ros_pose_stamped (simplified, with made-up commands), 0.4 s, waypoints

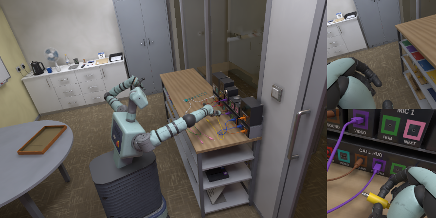R 815 -71 55, 24 53 -81, 91 -41 0, 1, tips 15 28 89, 17 47 92, 5 37 53. L 424 482 241, 52 -5 -85, -10 -100 0, 15, tips 14 -20 91, 14 -59 92, 6 -36 62. Base. Camera -135 -1240 1013, 34 80 -49, 88 -45 -13
right_pose: {position: {x: 0.8146, y: -0.0715, z: 0.0546}, orientation: {x: -0.801, y: -0.515, z: -0.256, w: 0.166}}
right_gripper: {position: 0.0013}
right_thumb: {thumb_x: 0.0154, thumb_y: 0.0282, thumb_z: 0.0893}
right_index: {index_x: 0.0171, index_y: 0.0469, index_z: 0.0917}
right_middle: {middle_x: 0.0054, middle_y: 0.0373, middle_z: 0.0531}
left_pose: {position: {x: 0.4241, y: 0.4820, z: 0.2409}, orientation: {x: 0.962, y: -0.047, z: 0.269, w: 0.015}}
left_gripper: {position: 0.0149}
left_thumb: {thumb_x: 0.0140, thumb_y: -0.0200, thumb_z: 0.0906}
left_index: {index_x: 0.0140, index_y: -0.0589, index_z: 0.0917}
left_middle: {middle_x: 0.0056, middle_y: -0.0361, middle_z: 0.0623}
base: {forward: 0.0000, left: 0.0000, turn_left: 0.000}

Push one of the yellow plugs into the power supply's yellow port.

right_pose: {position: {x: 0.7567, y: -0.0614, z: 0.1197}, orientation: {x: -0.801, y: -0.516, z: -0.256, w: 0.166}}
right_gripper: {position: 0.0000}
right_thumb: {thumb_x: 0.0184, thumb_y: 0.0433, thumb_z: 0.0813}
right_index: {index_x: 0.0194, index_y: 0.0318, index_z: 0.0806}
right_middle: {middle_x: 0.0054, middle_y: 0.0374, middle_z: 0.0530}
left_pose: {position: {x: 0.4228, y: 0.4820, z: 0.2416}, orientation: {x: 0.962, y: -0.047, z: 0.270, w: 0.015}}
left_thumb: {thumb_x: 0.0141, thumb_y: -0.0199, thumb_z: 0.0906}
left_index: {index_x: 0.0142, index_y: -0.0589, index_z: 0.0917}
left_middle: {middle_x: 0.0056, middle_y: -0.0362, middle_z: 0.0617}
